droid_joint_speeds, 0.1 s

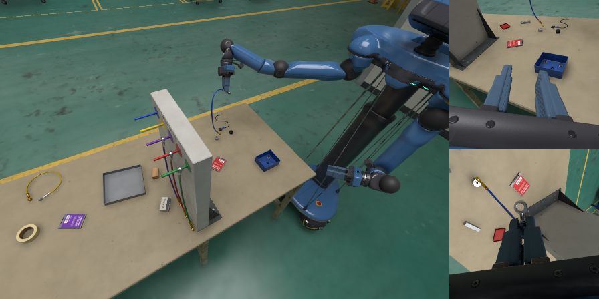R joints 44 74 37 42 -114 -20, 636 -561 352, 33 53 -78, 2 82 57, 9. L joints 13 4 128 68 -92 115, 492 99 270, 43 -85 -30, -89 -34 -32, 34. Torso joints 626. Base. Camera 1241 212 1022, -41 -48 -78, -82 56 8

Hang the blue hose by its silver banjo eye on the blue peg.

[-0.13, 0.08, -0.01, 0.89, 0.03, 1.58, 1.00, 0.00, 0.00, 0.00, 0.00, 0.00, 0.00, 0.64, 0.000, 0.000, 0.000, 0.00]
